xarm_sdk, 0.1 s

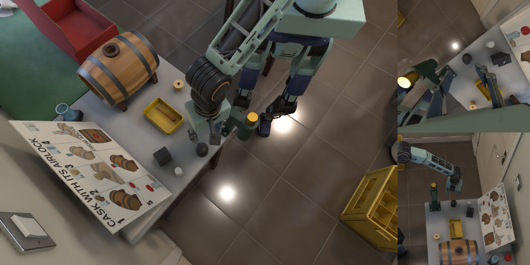R 511 -293 973, -1 2 -100, 57 -82 -2, 66. Camera 765 -282 1610, -37 -5 -93, -14 99 0
arm.set_servo_cartesian([511.2, -293.3, 973.0, -178.6, 0.0, 34.6])
arm.set_gripper_position(408)

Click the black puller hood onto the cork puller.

arm.set_servo_cartesian([516.3, -303.5, 925.0, -179.5, -0.4, 41.6])
